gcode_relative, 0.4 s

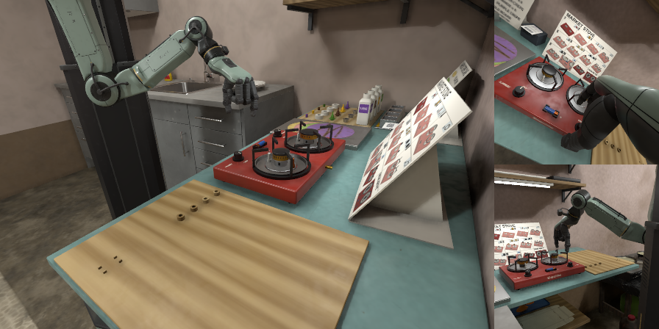R 211 438 184, 0 2 -100, 79 62 1, 53, tips 19 7 149, 20 105 150, 8 53 89, -13 49 80. Base. Camera 1005 258 373, -88 21 -43, 26 97 -4

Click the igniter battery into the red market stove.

M2
